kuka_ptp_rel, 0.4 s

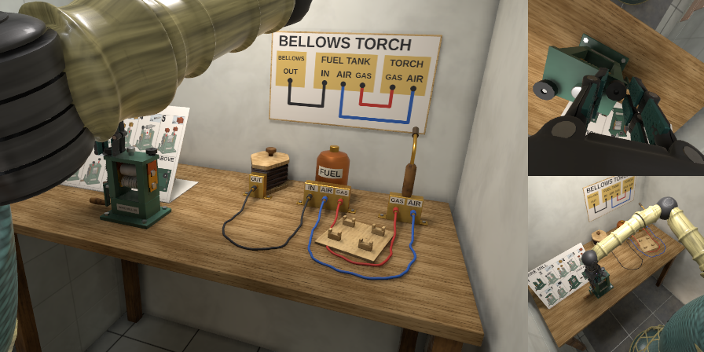R joints 107 17 72 104 103 74 -104, 656 112 200, 0 0 -100, -11 99 0, 34. Torso joints 669. Base. Camera -169 -507 474, 91 23 -34, 25 -97 3

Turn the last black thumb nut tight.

PTP_REL {A1 -1.83, A2 0.63, A3 2.08, A4 0.03, A5 -1.45, A6 1.74, A7 -34.63}
